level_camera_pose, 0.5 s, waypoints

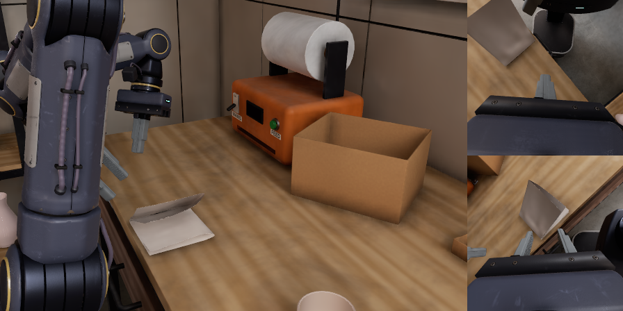R -222 394 785, 60 80 5, -20 21 -96, 50. L -209 392 954, -13 91 -40, -95 1 32, 0. Camera 1383, 0 40 92, 100 0 0
R444598446560580505480521404050 L448598488487591460405501532000

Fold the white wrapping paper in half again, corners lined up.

R442608441571568516505517402070
